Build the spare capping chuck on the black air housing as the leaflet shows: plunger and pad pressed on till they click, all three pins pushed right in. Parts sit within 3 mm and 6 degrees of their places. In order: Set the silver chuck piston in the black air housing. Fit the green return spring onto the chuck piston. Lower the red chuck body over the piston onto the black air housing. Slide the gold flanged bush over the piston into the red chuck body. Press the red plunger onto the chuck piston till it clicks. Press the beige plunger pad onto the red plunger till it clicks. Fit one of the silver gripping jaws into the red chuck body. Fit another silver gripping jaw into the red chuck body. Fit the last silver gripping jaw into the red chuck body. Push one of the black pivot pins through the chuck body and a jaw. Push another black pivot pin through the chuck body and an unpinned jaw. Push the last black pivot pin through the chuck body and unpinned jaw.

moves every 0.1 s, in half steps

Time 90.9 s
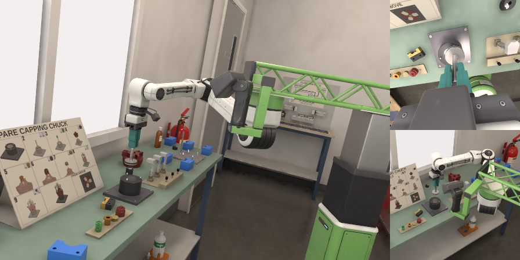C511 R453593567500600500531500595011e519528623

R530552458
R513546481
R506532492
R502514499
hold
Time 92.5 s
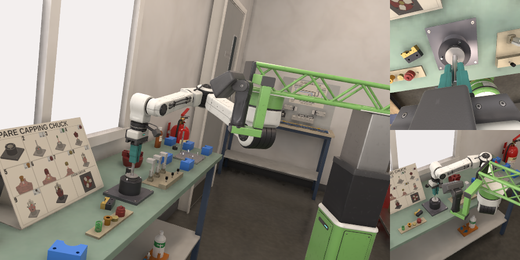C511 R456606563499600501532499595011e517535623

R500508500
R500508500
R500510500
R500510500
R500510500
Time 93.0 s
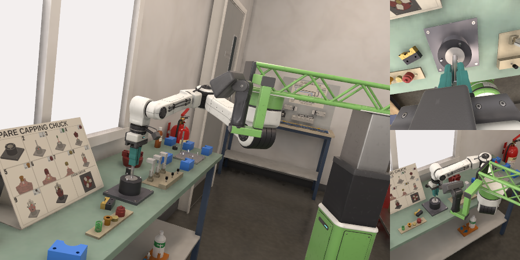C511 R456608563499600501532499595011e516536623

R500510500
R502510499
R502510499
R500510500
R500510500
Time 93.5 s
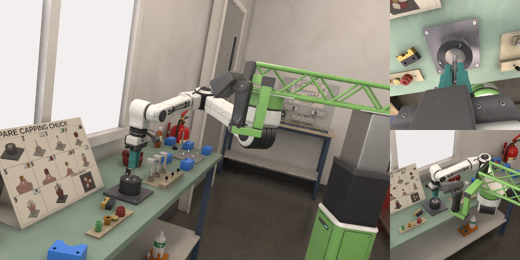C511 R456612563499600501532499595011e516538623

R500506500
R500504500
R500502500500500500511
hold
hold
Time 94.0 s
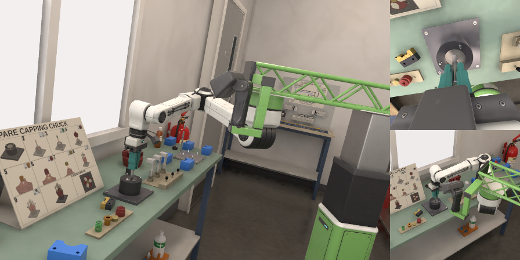C511 R456613563500600501532499595013e516539623

hold
hold
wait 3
R500488500
R500474500
R500452500e508466499
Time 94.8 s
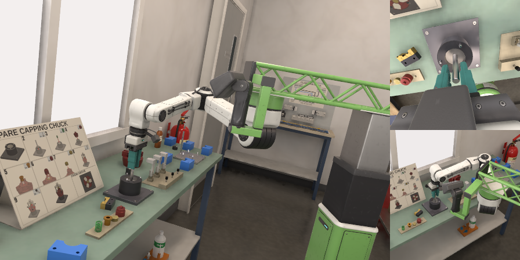C511 R456610563499600501532499595022e516538623

R502438499500500500510e509458497
R501436491e504460492
R499446477
R495464447
R494482418
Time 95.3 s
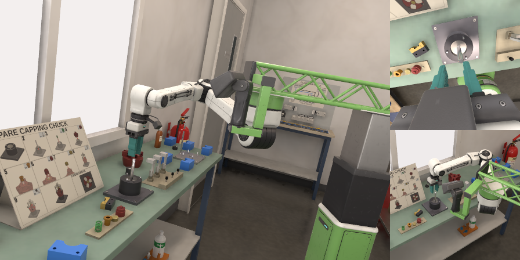C511 R456597558499600501532499595032e515529620

R490500394e430494441
R490510379e422498429
R490520373e419506419
R490526375e424512416
R491532377e428520410
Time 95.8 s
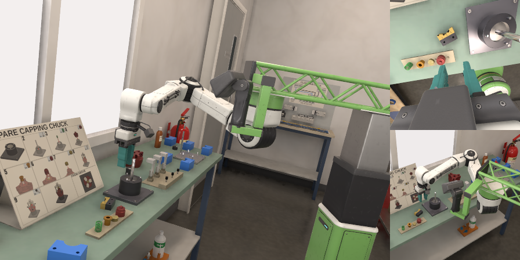C511 R453599531500600501532499595032e495530601

R491536377e433526406
R490542379e438532402
R488546382498500501500e446534400
R490554387e455538401
R491560398
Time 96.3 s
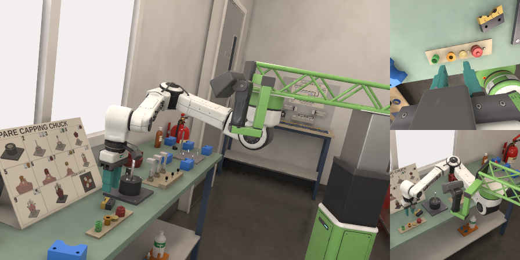C511 R449610499500600501532499595032e479538576

R494564420
R496560444
R497548472
R499532490
R499516498
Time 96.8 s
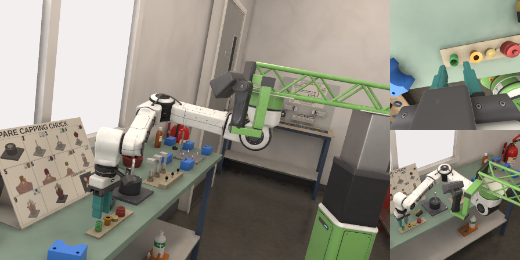C511 R448625483500600500532500595032e474548563

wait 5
R500498500
hold
hold
hold
R500506500
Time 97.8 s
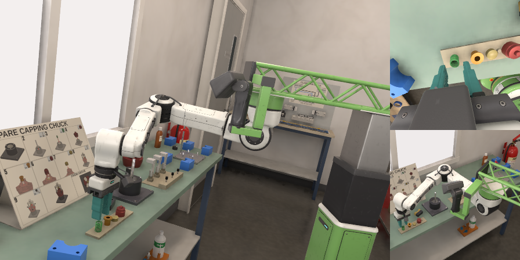C511 R448626483499600500532500595032e474548563

R498514501e499504498
R500528500499500498500e499512496
R500536500e499518496
R499532498
R498520501500500500468
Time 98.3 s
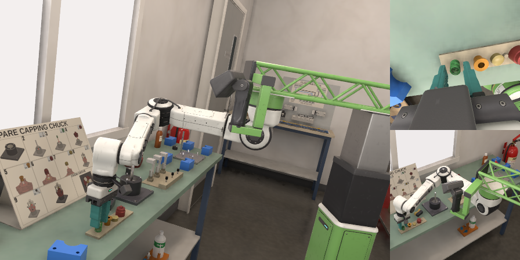C511 R448632483500600500532500595032e474551562

R500510500
hold
hold
hold
hold
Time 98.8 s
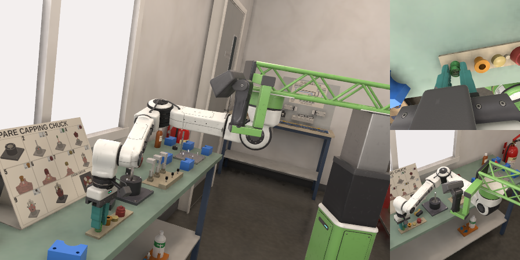C511 R448634483501600500531500595020e474552562

hold
hold
R500498500
R500490500
R501476502
R501454510
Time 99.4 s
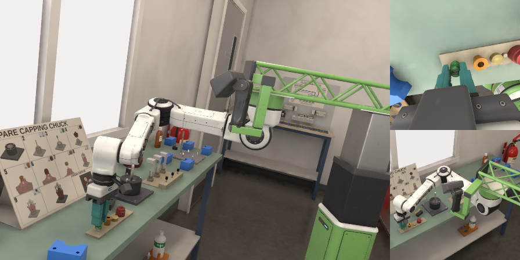C511 R447631483500600500532500595020e474551562

R503436522
R504422549e514446550
R506420576e524440572
R508422594e533446588
R511430604e542452594
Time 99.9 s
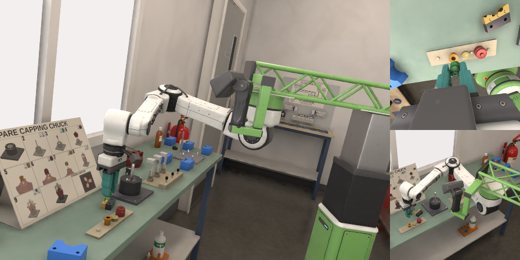C511 R449611500500600500532500595020e479539577

R512438612e550454595
R510442614
R509448617
R510452619
R510458621e574474583
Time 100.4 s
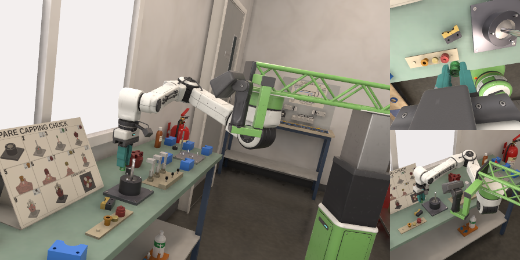C511 R452597530500600500531500595020e495530602

R510464621e579476579
R510472621e578484571
R511480616e576494565
R510494600e563504551
R507508578e549510539
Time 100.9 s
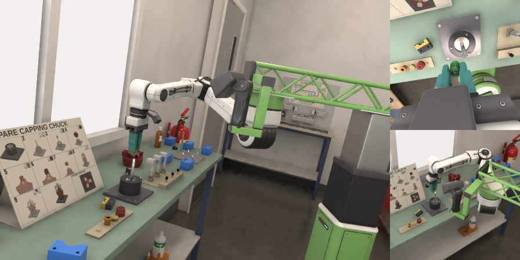C511 R455592559500600500531500595020e515527619

R503518547
R502520520
R501514504
hold
hold
R500504500
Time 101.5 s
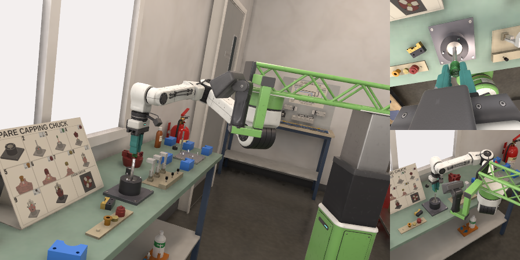C511 R456596564501600500532500595020e518529622

R498510501499500498500
R500518500
R500526500499500498500
R500538500
R499552498
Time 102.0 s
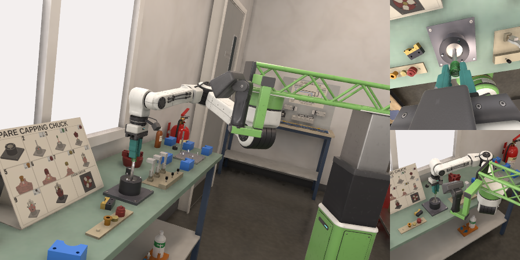C511 R455601564502600500532500595020e517533622

R501562497e492532503
R500564500e492534503
R500560500e492534501
R501554502e497532503
R500542500e496528501
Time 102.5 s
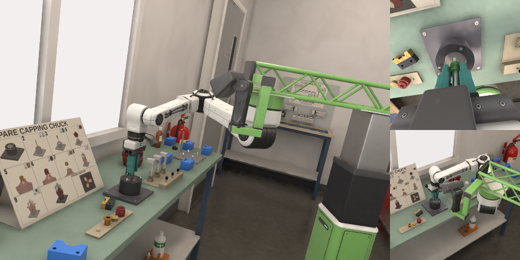C511 R456617564502600500531500595020e515542623

R500530500e498516501
R502520499e497508499
R500510500500500500510e497506499
R500502500500500500509
hold
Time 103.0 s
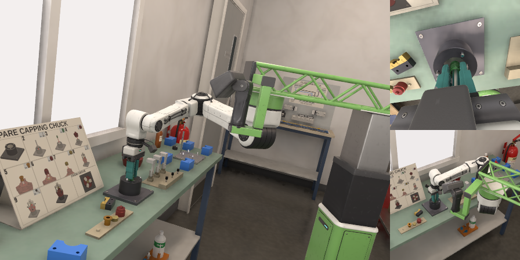C511 R455622564502600500531500595020e514545623

hold
hold
hold
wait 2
R500486500
R500472500
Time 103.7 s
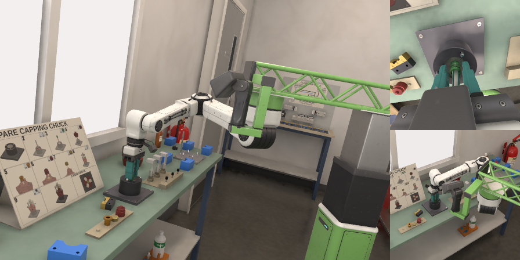C511 R455621564502600500531500595029e514544623

R500446500
R500424500500500500540
R500410500500500500540e512446498
R501410504500500500540e513442496
R497426518499500498540
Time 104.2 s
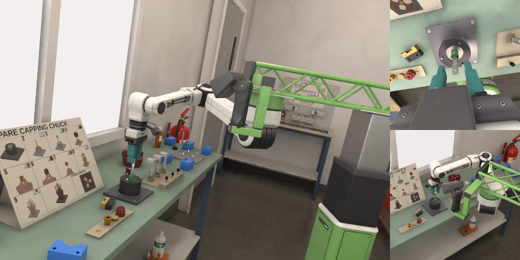C511 R455603564501600500532500595041e517533623

R495448535499500498540
R489468569500504500540
R485482600501508502534
R481496622500510500500e547506527
R479504629500512500500e541506522
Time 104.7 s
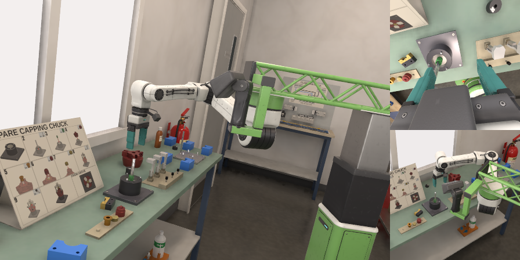C511 R453595584502600499536500593086e526531627

R479510633501512502500e534514520
R479516633503512501500e529520518
R481522633503512501500e517526513
R480526631503512501500e509528510
R479530629501512502500e502528506
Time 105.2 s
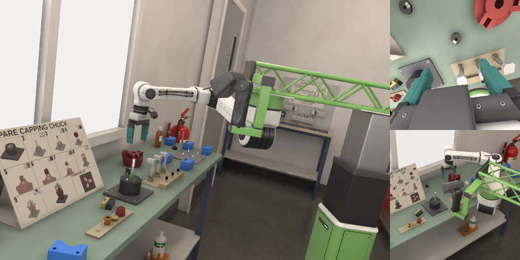C511 R448599618501600500546500589093e532536631

R479536627501514502500e490532501
R480542625501514502500e482534497
R482548618503512501500
R483554596503508501500
R488556571503506501500
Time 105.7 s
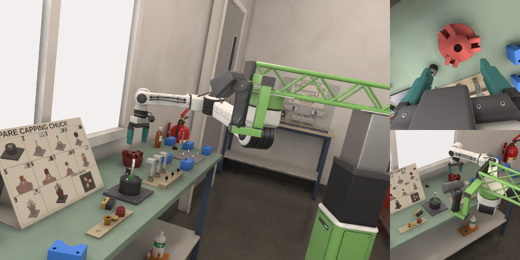C511 R444610649500600499555501583093e527546630

R492546539
R494532515
R496518501
hold
hold
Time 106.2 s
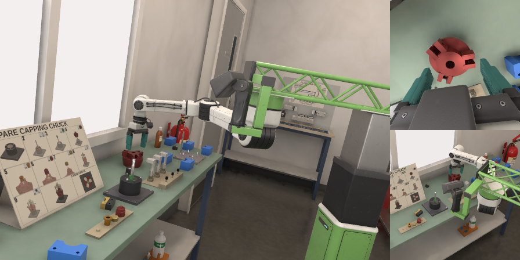C511 R443618655500600500556500583093e525551629

hold
hold
R500504500
R500510500
R500522500
R500530500e497510499
